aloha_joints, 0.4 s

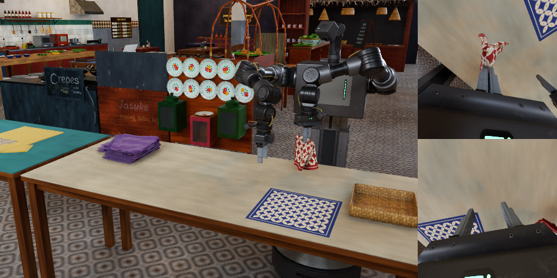R joints 101 17 -115 74 -71 16 59, 616 -197 112, 0 0 -100, -100 3 0, 59. L joints 112 -7 -111 90 -67 23 44, 486 -35 180, 0 0 -100, 61 -79 0, 2. Torso joints 715. Base. Camera 2173 256 689, -87 -40 -29, -42 91 0
[1.961, -0.116, -1.930, 1.562, -1.166, 0.394, 0.773, 0.02, 1.761, 0.295, -2.014, 1.292, -1.244, 0.276, 1.031, 0.53, 0.715, 0.000, 0.000, 0.000]

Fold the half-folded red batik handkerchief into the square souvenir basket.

[1.970, -0.101, -1.923, 1.573, -1.174, 0.400, 0.779, 0.00, 1.761, 0.295, -2.014, 1.293, -1.244, 0.276, 1.032, 0.53, 0.715, 0.000, 0.000, 0.000]
